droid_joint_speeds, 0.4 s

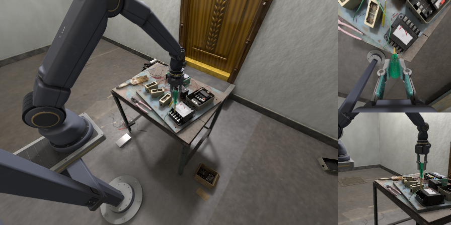R joints 14 43 4 94 -4 43 -39, 570 -84 244, 2 0 -100, 53 -85 1, 20. Camera 166 -408 721, 47 43 -77, 68 -74 0

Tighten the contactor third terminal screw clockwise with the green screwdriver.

[0.01, 0.02, 0.00, 0.00, 0.00, -0.02, -0.01, 0.99]
